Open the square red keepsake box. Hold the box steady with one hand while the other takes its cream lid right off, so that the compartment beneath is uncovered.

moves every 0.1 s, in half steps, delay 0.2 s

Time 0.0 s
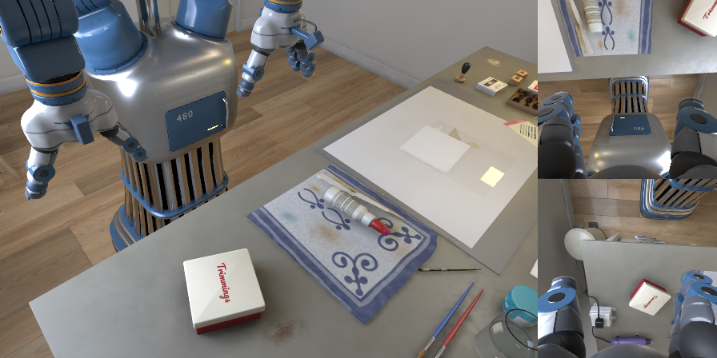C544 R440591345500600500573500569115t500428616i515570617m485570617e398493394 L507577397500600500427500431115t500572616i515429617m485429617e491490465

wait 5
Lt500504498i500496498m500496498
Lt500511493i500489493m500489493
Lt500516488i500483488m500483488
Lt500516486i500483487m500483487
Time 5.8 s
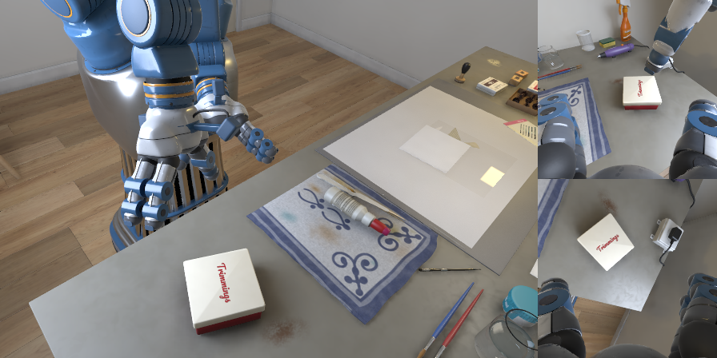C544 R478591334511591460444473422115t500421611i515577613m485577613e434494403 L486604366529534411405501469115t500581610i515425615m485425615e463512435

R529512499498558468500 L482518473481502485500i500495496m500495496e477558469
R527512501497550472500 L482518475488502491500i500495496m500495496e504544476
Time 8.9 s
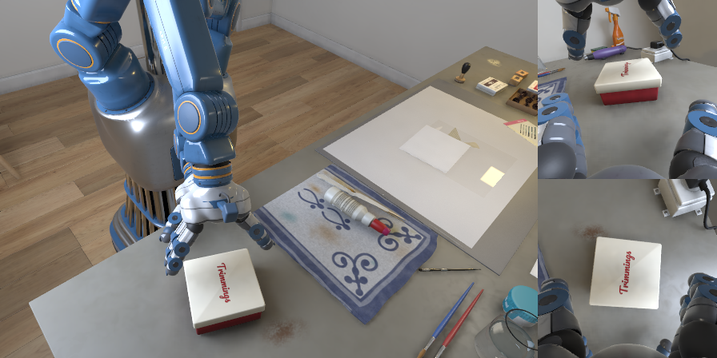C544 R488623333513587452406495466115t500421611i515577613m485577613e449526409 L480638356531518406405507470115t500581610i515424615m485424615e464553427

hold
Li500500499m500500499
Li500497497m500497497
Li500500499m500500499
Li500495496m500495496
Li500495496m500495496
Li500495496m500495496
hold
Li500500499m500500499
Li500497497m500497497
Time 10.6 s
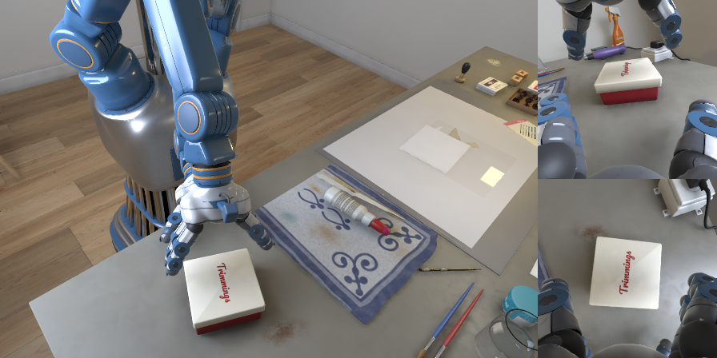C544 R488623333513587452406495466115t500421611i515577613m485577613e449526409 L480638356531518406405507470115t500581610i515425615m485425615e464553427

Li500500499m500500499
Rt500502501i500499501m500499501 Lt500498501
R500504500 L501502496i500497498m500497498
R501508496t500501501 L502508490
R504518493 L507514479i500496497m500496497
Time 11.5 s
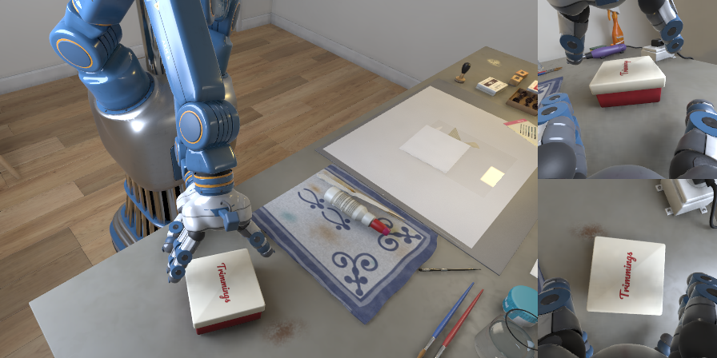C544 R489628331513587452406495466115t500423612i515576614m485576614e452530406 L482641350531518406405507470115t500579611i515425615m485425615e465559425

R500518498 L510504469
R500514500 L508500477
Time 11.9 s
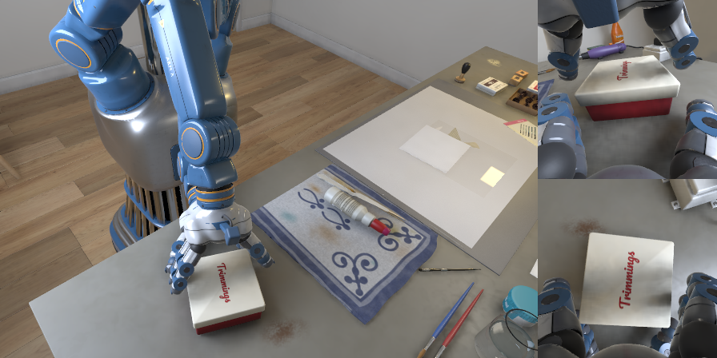C544 R489633330513587453406495466115t500423612i515576614m485576614e454533404 L485643342531517406405507470115t500579611i515425615m485425615e467563423

R500506502 L501500494
L500498498
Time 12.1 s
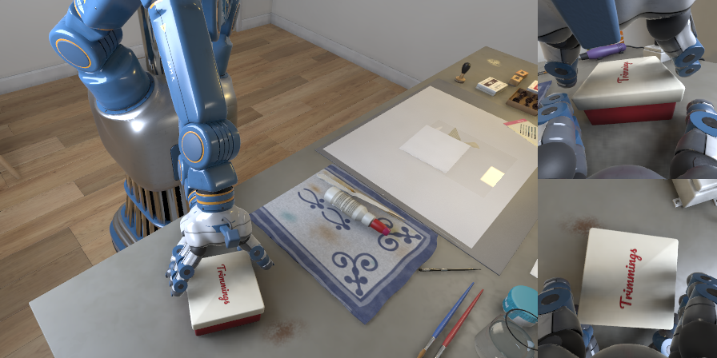C544 R489635330513587453406495466115t500423612i515576614m485576614e454533404 L485643340531517406405507470115t500579611i515425615m485425615e467563423

hold
Rt500506504i500495503m500495503 L500500500t500497502i500508502m500508502
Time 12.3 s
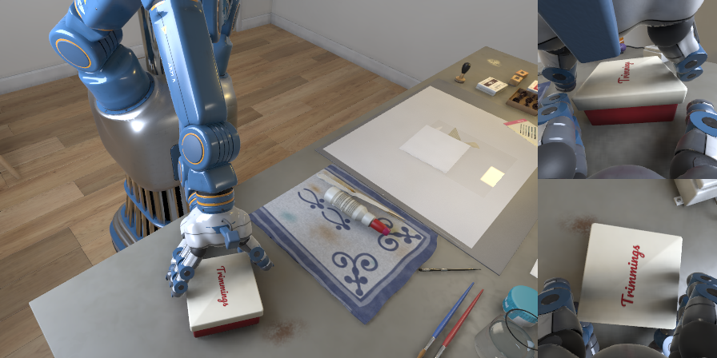C544 R489635331513587453406495466115t500423612i515576614m485576614e454534404 L485643340531517406405507470115t500579611i515425615m485425615e467564423

Rt500512503i500490503m500490503 L500500500t500495503i500510502m500510502
Rt500515503i500485503m500490503
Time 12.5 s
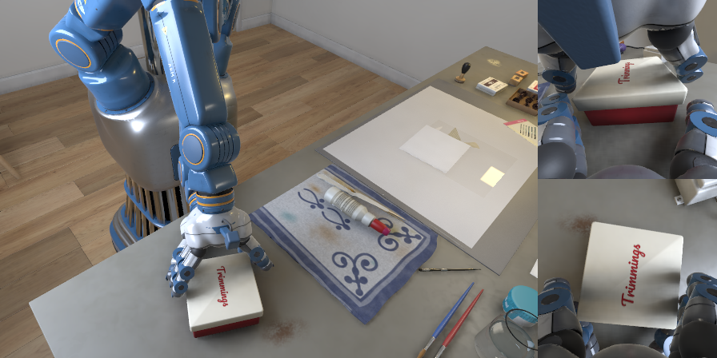C544 R489635331513587453406495466115t500423613i515576614m485576614e454534404 L486643340531517406405507470115t500579611i515425615m485425615e467564423

R500500500t500511501m500499501 Lt500496503i500499500
Rt500505500i500489500m500502500 Lt500495503i500498500m500504499
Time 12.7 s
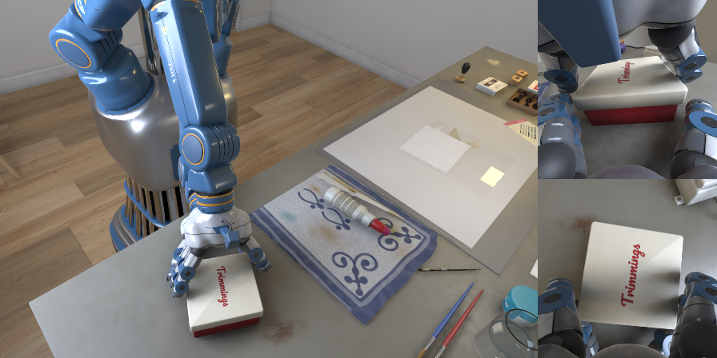C544 R489635331513587453406495466115t500430616i515570617m485572616e454534404 L486643340531517406405507470115t500576613i515431617m485433618e468564423

Rt500496500i500489500 Lt500491502m500504499
Ri500488500m500499500 Lt500496501m500504499
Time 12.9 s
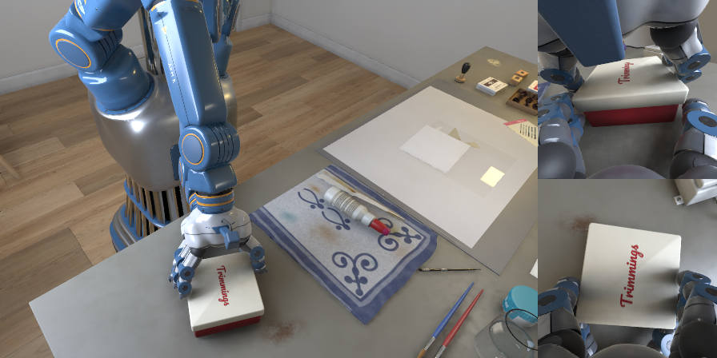C544 R489635331513587453406495466111t500435616i515563618m485573615e454534404 L486643340531517406405507470115t500574614i515430617m485435618e468564423

Rt500501501i499500500m500497502 Lt500499500m500505500
R500500500500500500500t500516503i499493502m500489505 Lt500499501i501504502m500502501
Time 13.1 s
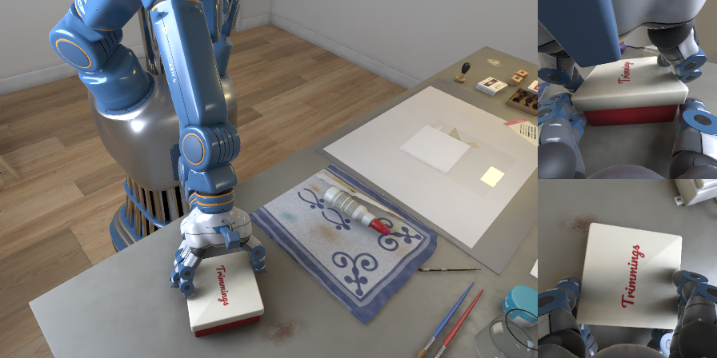C544 R489635330513587453406495466112t500431615i516558617m485574615e454534404 L486643340531517406405507470113t500569616i515429617m485438617e468564423

Rt500527503i499485502m500482506 Lt500496502i501506502m500503501
Rt500531501i499478501m500476507
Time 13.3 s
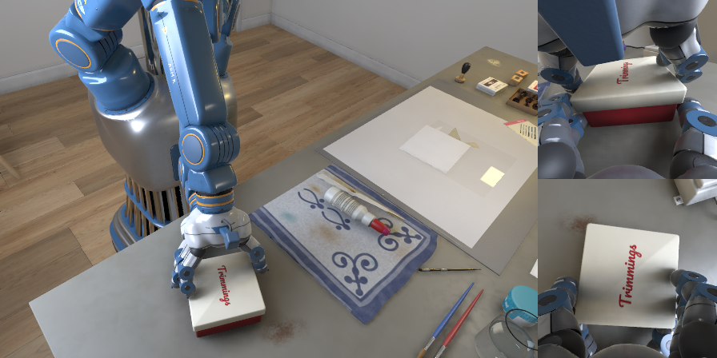C544 R489635330513587453406495466112t500432616i516559617m485574616e454534404 L486643340531517406405507470114t500570615i515429617m485439617e468564423

Ri500476500m500476506 Lt500495502m500504501
hold
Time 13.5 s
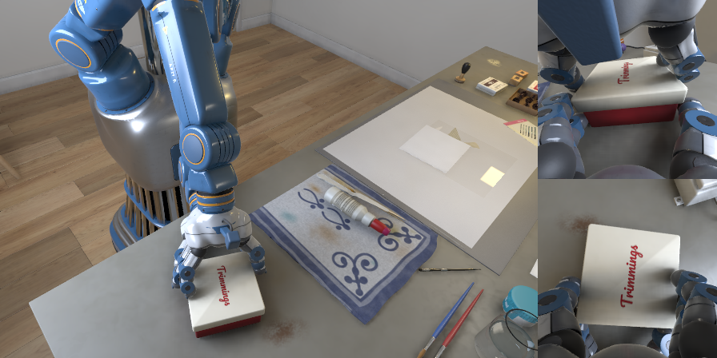C544 R489635330513587453406495466105t500438617i516559618m485572617e454534404 L486643340531517406405506470112t500569616i515431618m484439617e468564423

Rt500525501i500475500
Rm499477506 Li500502501
hold
R500498502500500502500
R500496502
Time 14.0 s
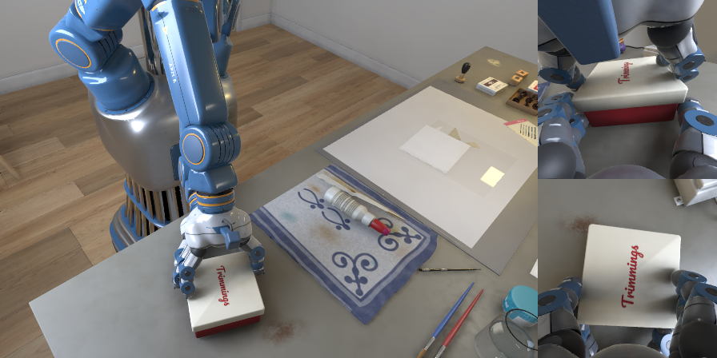C544 R489635330512587453406495466105t500438616i516559618m485571617e455534404 L485643340530517406405507470111t500569616i515432618m484440618e468564423

R500494500500500502500
R498492500
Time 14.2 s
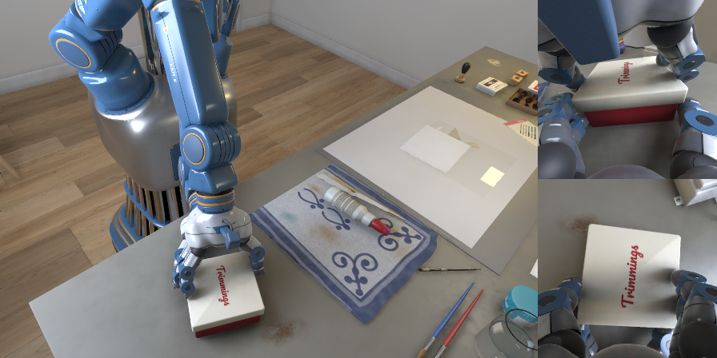C544 R489635331512587453406494466104t500438616i516559618m485571617e455534405 L486643340531517406405507470111t500569616i515431618m484440618e468564423

R498490500498500501500
R500488500
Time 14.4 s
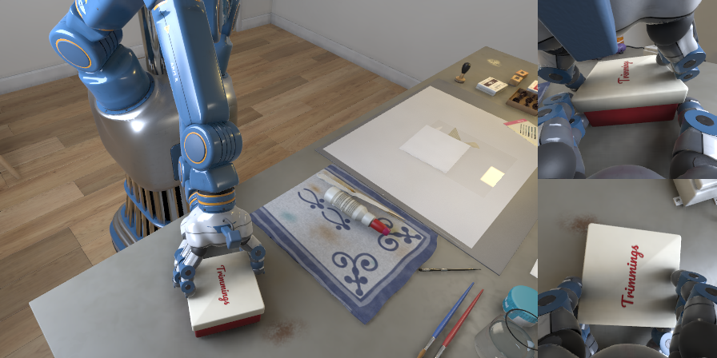C544 R489634330511587453406493466104t500438616i516559618m484571617e455534405 L486643340530517406405506470111t500569616i515431618m485440618e468563423

R501488502500500500500
R500486500
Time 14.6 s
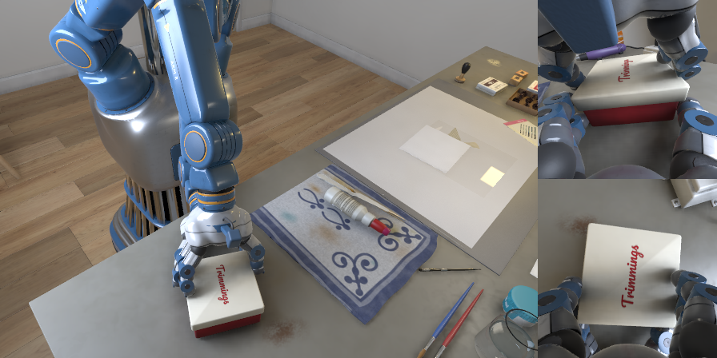C544 R489633330511587452406492466104t500438616i516559618m484571617e455533406 L486643340530517406405507470110t500569616i515432618m485440618e468564423

R500484500500500498500
R500480502
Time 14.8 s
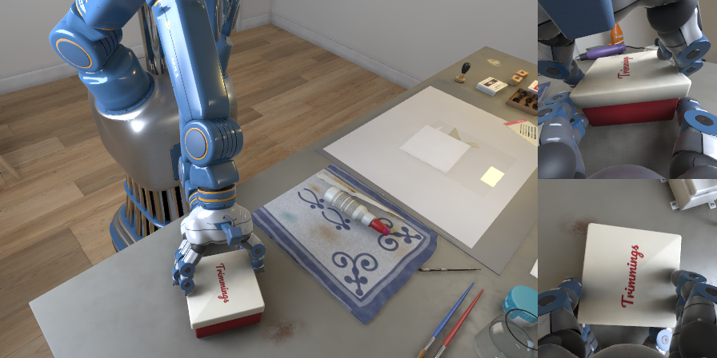C544 R489632330511587452406493466104t500438616i516559618m484571617e454532406 L486643340531517406405507470110t500568616i516432618m485440618e468564423

R500478502500500498500
R500476500500500498500
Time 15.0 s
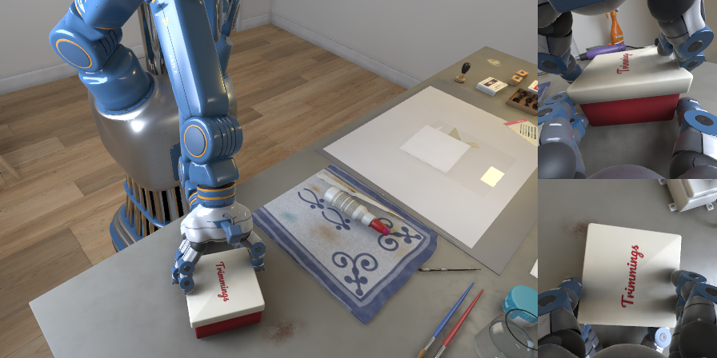C544 R489630330511587452406493466104t500438616i516559618m484571617e453531406 L486643340531517406405507470110t500568616i515432618m484440618e468564423

R500478500 Li500502500m501504501
R500480500
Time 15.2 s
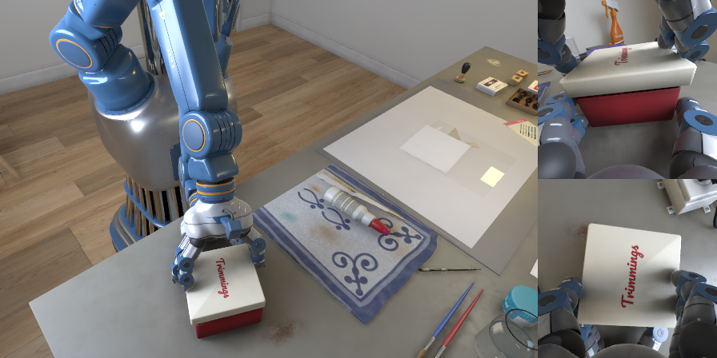C544 R489627330512587452406494466104t500438616i515559618m484571617e452530407 L486643340531517406405507470109t500568617i515433618m484439617e468564423

R500484500
R500488500
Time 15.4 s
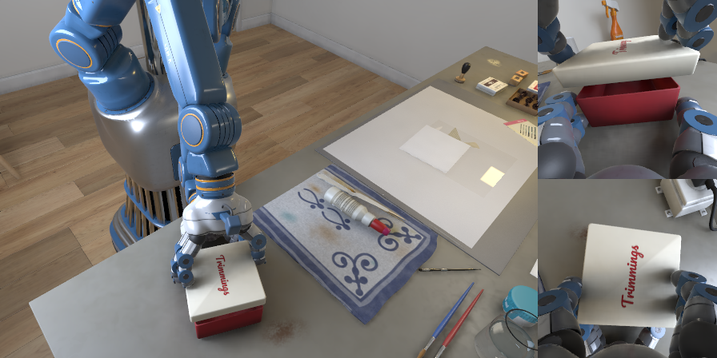C544 R489626330512587452406494466104t500438616i515559618m484571617e451529407 L486643340531517406405507470108t500568617i515434619m484439617e468564423

Ri502475500
hold
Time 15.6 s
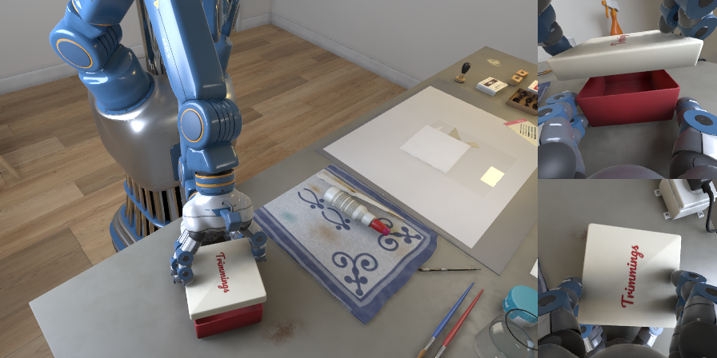C544 R489624330512587452406494466104t500438616i515559618m484571617e450528407 L486643340531517406405507470108t500568617i515435618m485439618e468564423

hold
R487498501502498500500
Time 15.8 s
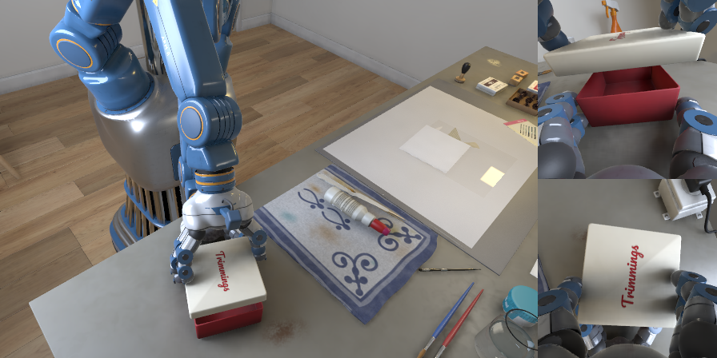C544 R489624330512587452406494466104t500438616i516559618m485571617e450528407 L486643340531517406405507470108t500568617i515435618m485439618e468564423

R473498501502494500500
R451498500502488500500
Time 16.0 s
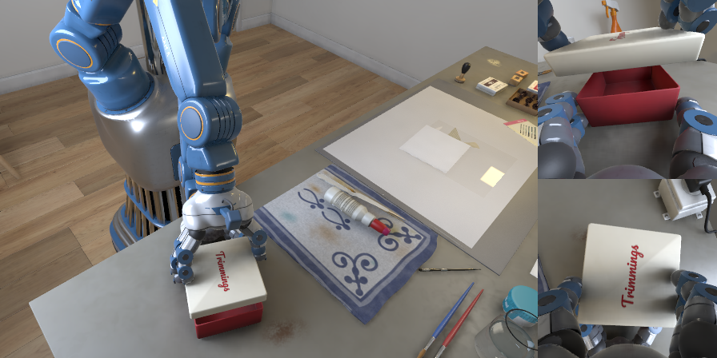C544 R488624330512587453407494465104t500438616i516559618m485571617e449527407 L486643340531517406405507470108t500568617i515435618m485439618e468564423

R432496499502482500500
R420496498502480500500
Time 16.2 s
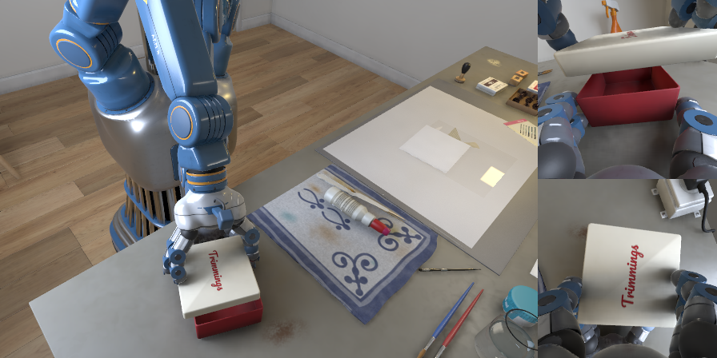C544 R483624330514588454408494461104t500438616i516559618m485571617e445525405 L486643340531517406405507470108t500568617i515435618m485439618e468564423

R414498499502478500500
R412498498502478500500
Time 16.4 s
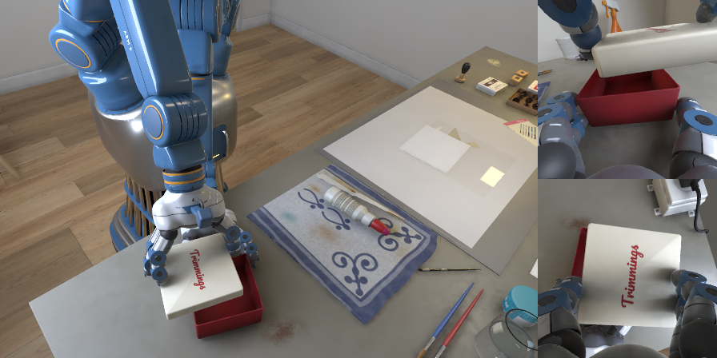C544 R474623330517588456411494454104t500438616i516559618m485571617e436522402 L486643340531517406405507470108t500568617i515435618m485439618e468564423

R412496498502478500500
R412498498502478500500
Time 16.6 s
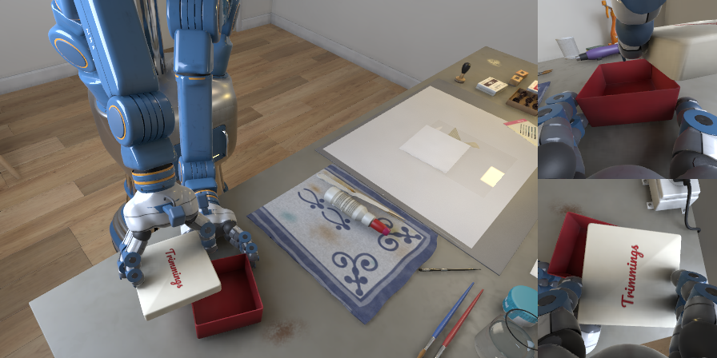C544 R465623330521588458416494446104t500438616i516559618m485571617e425520399 L486643340531517406405507470108t500568617i515435618m485439618e468564423

R414506499502478500500
R430528499502482500500
